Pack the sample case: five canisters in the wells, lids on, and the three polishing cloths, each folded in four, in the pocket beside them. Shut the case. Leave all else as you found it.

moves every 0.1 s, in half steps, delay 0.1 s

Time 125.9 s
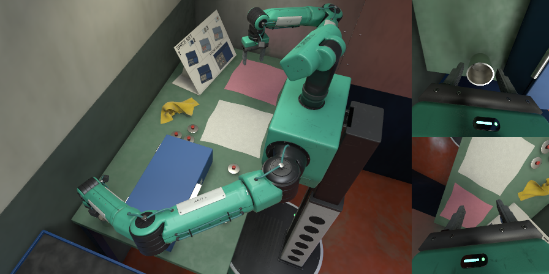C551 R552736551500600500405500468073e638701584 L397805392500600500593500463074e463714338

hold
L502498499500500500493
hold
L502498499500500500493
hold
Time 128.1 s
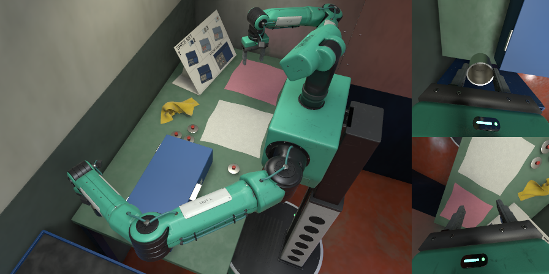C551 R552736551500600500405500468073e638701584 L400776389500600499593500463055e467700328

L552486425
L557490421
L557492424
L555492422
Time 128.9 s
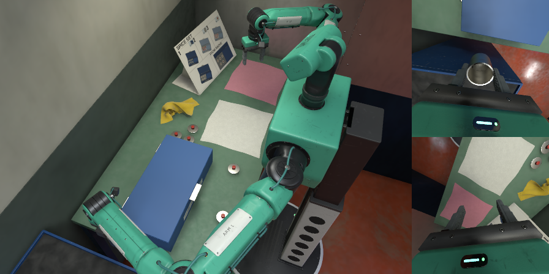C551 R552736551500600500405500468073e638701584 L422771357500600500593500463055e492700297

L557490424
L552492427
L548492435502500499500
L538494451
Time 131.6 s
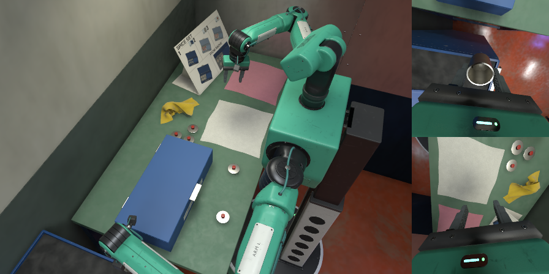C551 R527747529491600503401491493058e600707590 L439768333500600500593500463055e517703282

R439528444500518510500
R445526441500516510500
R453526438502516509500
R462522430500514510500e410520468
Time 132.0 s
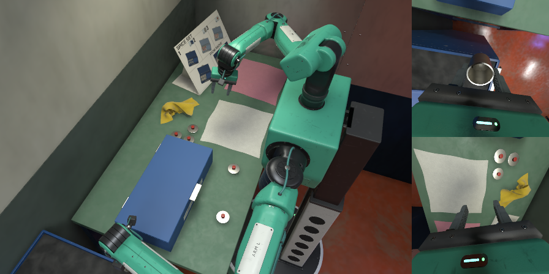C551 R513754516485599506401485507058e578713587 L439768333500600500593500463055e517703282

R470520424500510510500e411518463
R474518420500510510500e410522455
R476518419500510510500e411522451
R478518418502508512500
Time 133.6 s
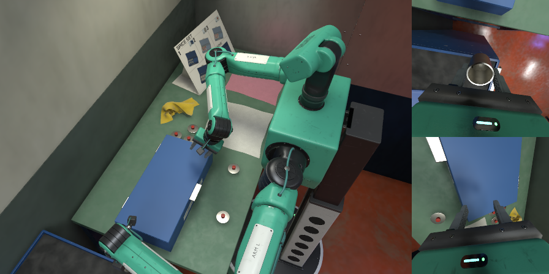C551 R491772446461591516416458533058e513720531 L439768333500600500593500463055e517704282

R504518438502500506500
R505518439502500506500
R505520439502500506500
R505518439502500506500
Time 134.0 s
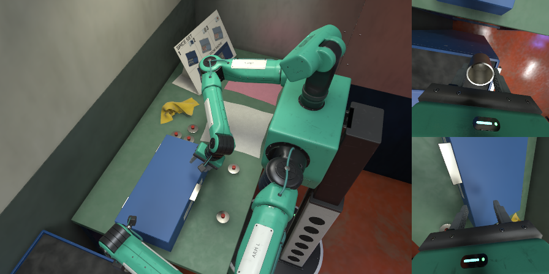C551 R491776432457588518418453532058e507720516 L439768333500600500593500463055e517703282

R504518438501500507500
R504518441501498507500
R504516445502498506500
R504510461501500504500
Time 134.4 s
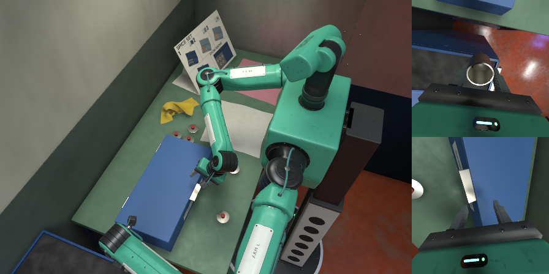C551 R492781419453586519420449532058e505723501 L439768333500600500593500463055e517703282

R504506476500500503500
R504502489
hold
hold
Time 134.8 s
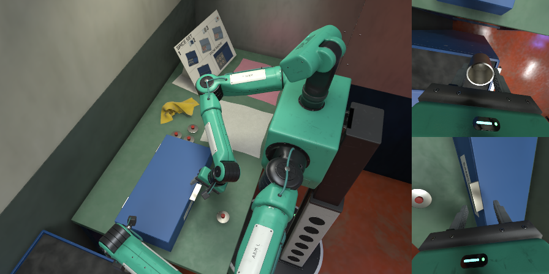C551 R492783412451585520421447531058e505724493 L439768333500600500593500463055e517703282

hold
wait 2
R503498503
hold
hold
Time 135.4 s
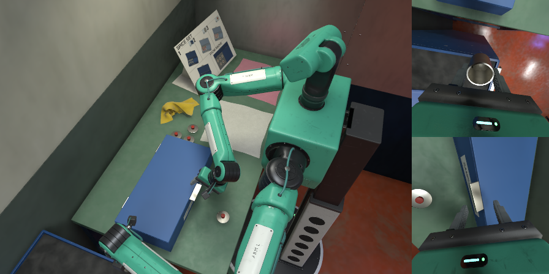C551 R492783412451585519421447531058e505724494 L439768333500600500593500463055e517703282

hold
R500502503500500500503
R495506504
R491512505
R488516504
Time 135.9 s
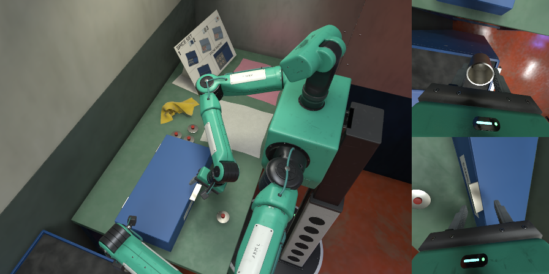C551 R491784413451585519421447531061e505724494 L439768333500600500593500463055e517703282

R487520506
R485520504
R484518505
R487516506
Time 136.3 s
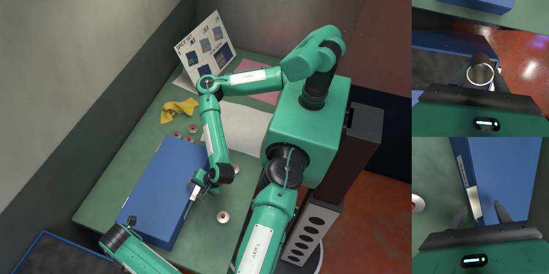C551 R487788413451585519421447531061e505725495 L439768333500600500593500463055e517703282

R489512506
R493508503
R498504501
hold
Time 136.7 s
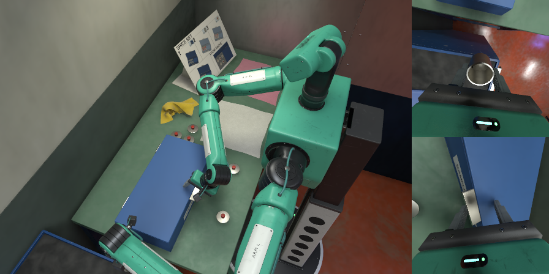C551 R485791414451585519421447531061e505726495 L439768333500600500593500463055e517703282

hold
R501488502500500500492
R501478502
R501474502499500498495
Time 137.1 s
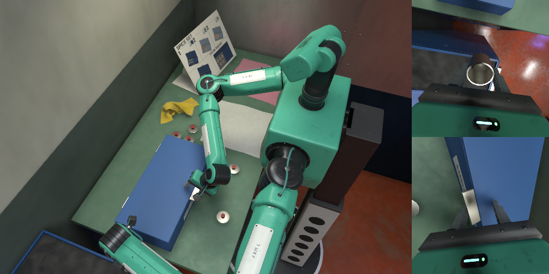C551 R485790414451585519421448531054e505726496 L439768333500600500593500463055e517703282

R501470502499500498493
R498468501499500498500
R495468504499500498496
R495466504497500497500
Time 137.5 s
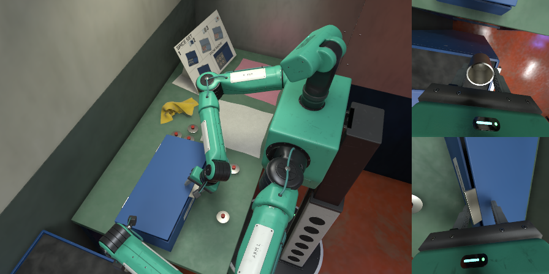C551 R485784414453586518419450531045e505723496 L440768333500600500593500463055e517703282

R493464503499502498495
R493460503499500498500
R489460506499500498495
R489460506499500498500
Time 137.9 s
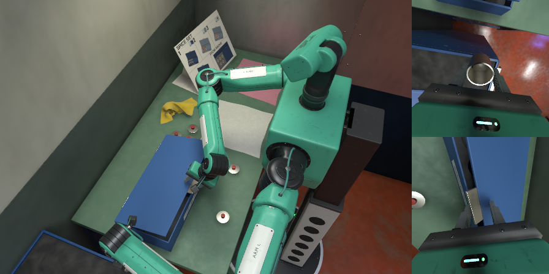C551 R485778414455588517418452532041e504720498 L440768333500600500593500463055e517703282

R485458507500500497495
R483458508497500497500
R481458508497500497496
R479456509497500497500
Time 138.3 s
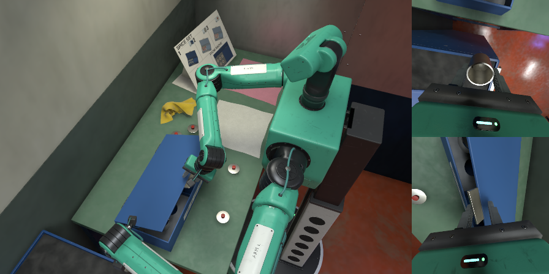C551 R483768415459590516416456533032e504716500 L440768333500600500593500463055e517703282

R476456512499500498496
R476456512499502498500e498470507
R474456513499500496496e499468511
R472458513499500496500e499470508
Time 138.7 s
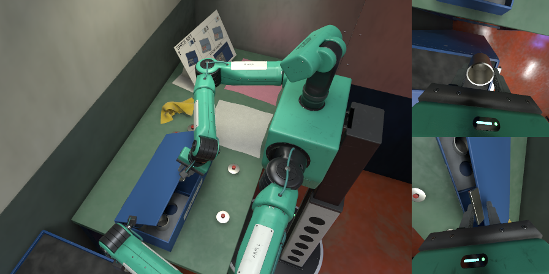C551 R479760416461591515415458533029e503711502 L439768333500600500593500463055e517703282

R470458514497500497497e500462510 Le497502503
R469460515497500497500e499464511
R467460516499500496500e502474509
R467460516498500494500
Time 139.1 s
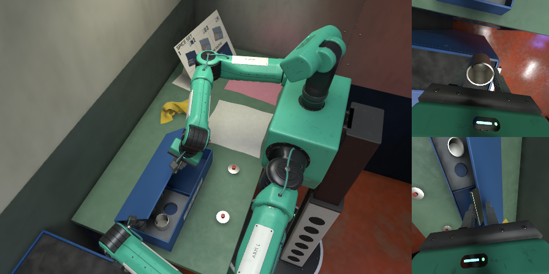C551 R473751419465593514414462534023e503703505 L439768333500600500593500463055e517704282

R465462518496500495497
R463464517497500497500
R461466519499500496500
R461470519499500496500
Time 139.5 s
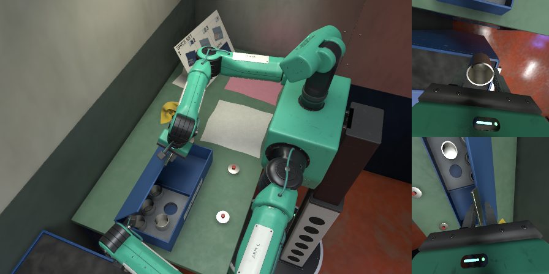C551 R465743422469594512412467534021e503699507 L439768333500600500593500463055e517704282

R461472519497500497497
R459474520497500497500
R459476520499500496500
R458478518498500494500
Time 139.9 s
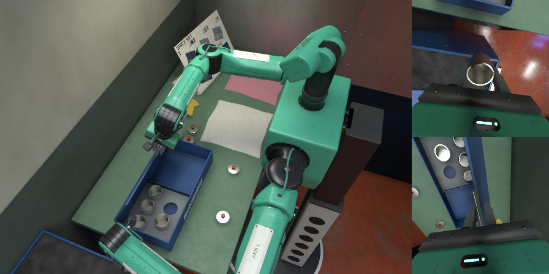C551 R455737426473596511411471535018e504697507 L439768333500600500593500463055e517704282

R458482518496500495500
R459484520497500497500
R459486520499500496500
R459488520
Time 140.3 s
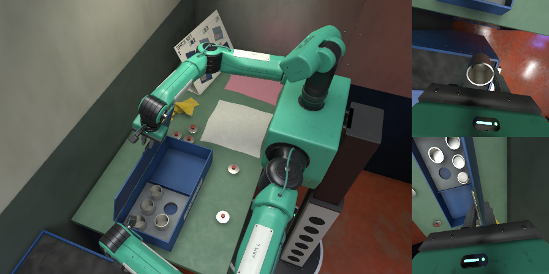C551 R445733430477597509410475535018e504695506 L439768333500600500593500463055e517704282

R459492520497500497500
R463494517497500497500
R463496517499502496503
R465498518
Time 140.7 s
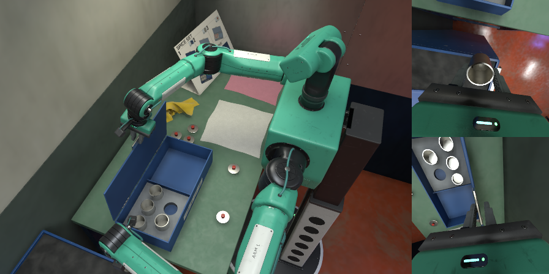C551 R436732433480598508409479536018e503693503 L439768333500600500593500463055e517704282

R467496516499500498500
R470498514497500497500
R470500514
R473500514499500498500
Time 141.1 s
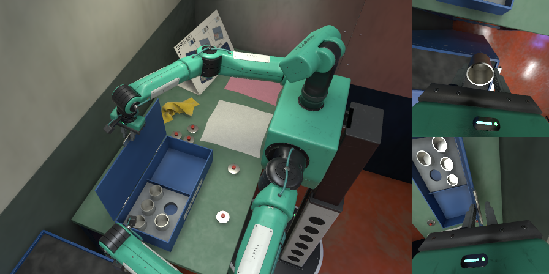C551 R429732436483598507409482536021e503693499 L439768333500600500593500463055e517704282

R474500513
R476502512499500498503
R479502512499500498500
R482502509499500498500
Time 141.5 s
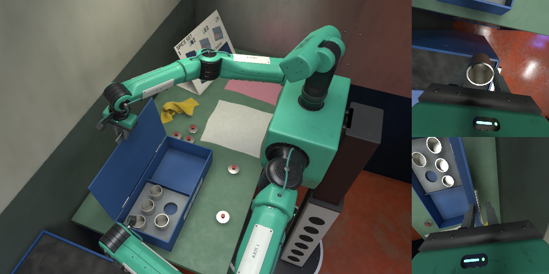C551 R421733439486599506408484536024e503693494 L439768333500600500593500463055e517704282

R485502510499500498500
R494500505
hold
R504498502
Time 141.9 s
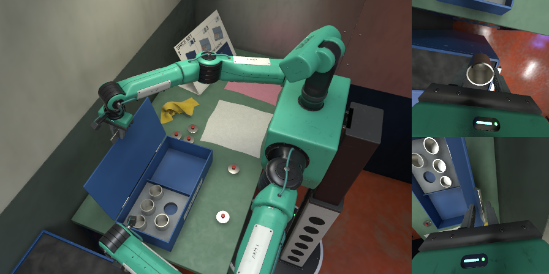C551 R418733440487599505408486537024e503693490 L439768333500600500593500463055e517704282

hold
hold
R504498502
hold
R507498502
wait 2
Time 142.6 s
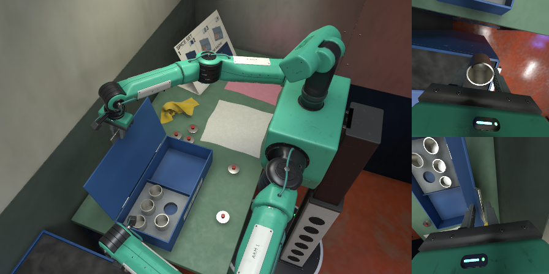C551 R418734440487599505408486536024e503693490 L439768333500600500593500463055e517704282

hold
R504498502500500500520
hold
hold
hold
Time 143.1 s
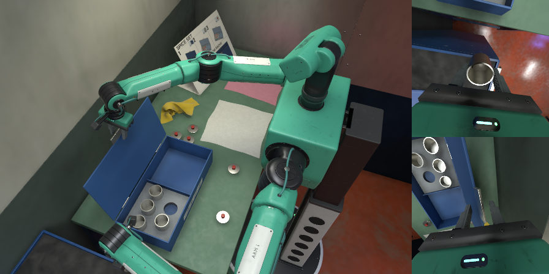C551 R418734440487599505408486536044e503693490 L439768333500600500593500463055e517704282

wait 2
R504490502
R506480501
R507466499
R510454502
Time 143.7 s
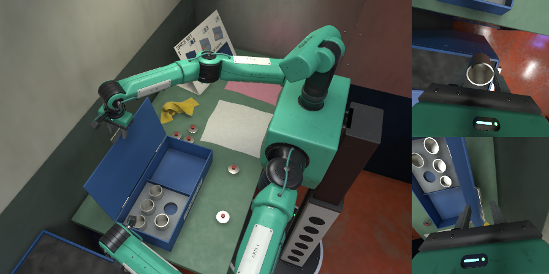C551 R418732440487599505408486536044e503692490 L439768333500600500593500463055e517704282

R518454509500498500500
R531462519499496498500
R552476535499492496500
R569490547499488493500
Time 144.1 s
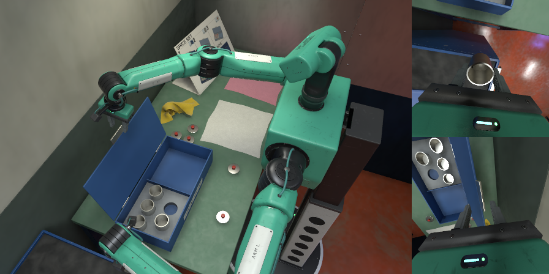C551 R420724441487599505408486535044e503687494 L439768332500600500593500463055e517704282

R581500556498486491500e511522596
R585502558497486490500e517518597
R586502556497486490500e527494594
R588502558497486490500e534478593
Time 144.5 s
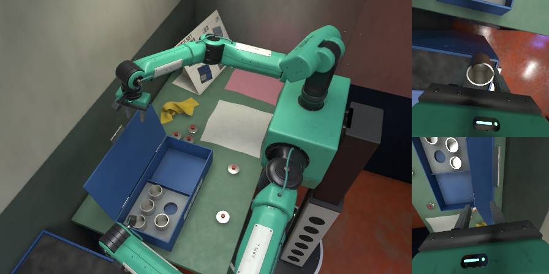C551 R437722453491600503404491526044e506690516 L439768333500600500593500463055e517704282

R588504558497486490500e536486586
R586502559498484491500e540486581
R584506563498486491500e546484579
R582510567499488493500e549492576
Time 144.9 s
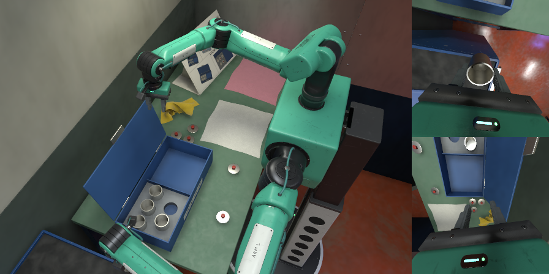C551 R455723465497600501401497515044e515686537 L439768333500600500593500463055e517703282

R578514571499488496500
R577516574500488497500
R576518575499490498500
R574518576499490498500
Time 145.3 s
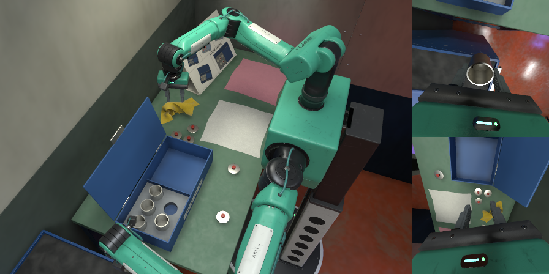C551 R469725478499600500400499507044e527686555 L439768333500600500593500463055e517704282

R574520576500488497500
R576518575500488497500
R576518575499490498500
R577518577499490498500
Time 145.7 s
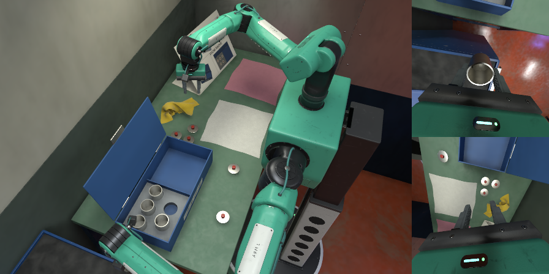C551 R487730497500600500400500497044e543691570 L439768333500600500593500463055e517704282

R574520576500490500500e591516552
R574518576500490500500e599512549
R573518575500490497500
R573518575500488497500
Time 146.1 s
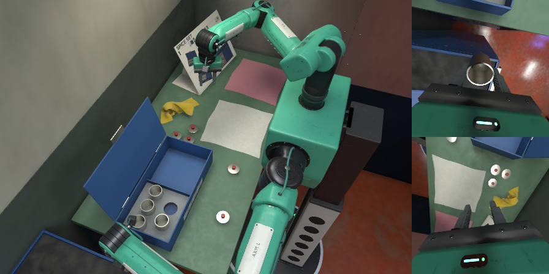C551 R502734513499600500401499490044e564695583 L439768333500600500593500463055e517703282

R573518575500488500500
R575518573500490500500
R576518575500490500500
R573516575500490500500
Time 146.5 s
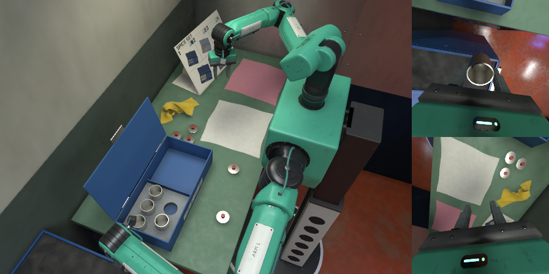C551 R518739530500600500402500481044e589699590 L439768333500600500593500463055e517703282

R572518573500490500500
R571518572502490499500
R569516570502490499500
R563514562500490500500
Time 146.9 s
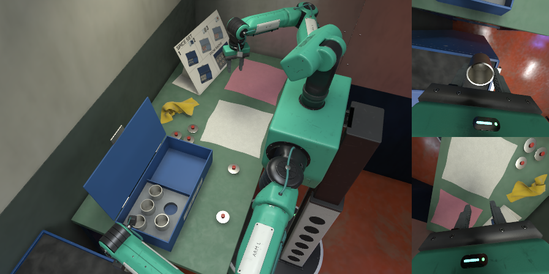C551 R531742544500600500403499475044e616702590 L439768333500600500593500463055e517703282

R548512546500494500500
R531508532500496500500
R515502516
hold
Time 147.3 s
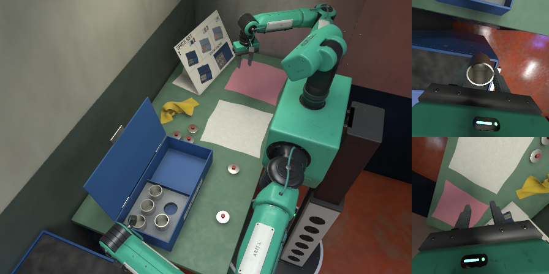C551 R544745557500600500405500468044e632702586 L440768333500600500593500463055e517703282

hold
hold
hold
hold
R502500499
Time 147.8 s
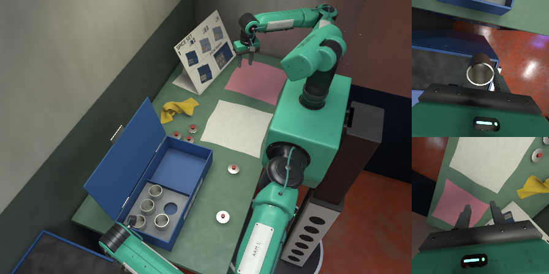C551 R544745558500600500405500468044e633702586 L439768333500600500593500463055e517703282

hold
hold
R502498499
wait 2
L506498513
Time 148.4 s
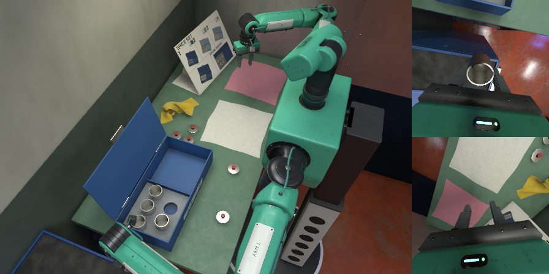C551 R544746557500600500405500468044e633702586 L439768333500600500593500463055e517703282

L512500531
L520502556
L526502574
L530504589
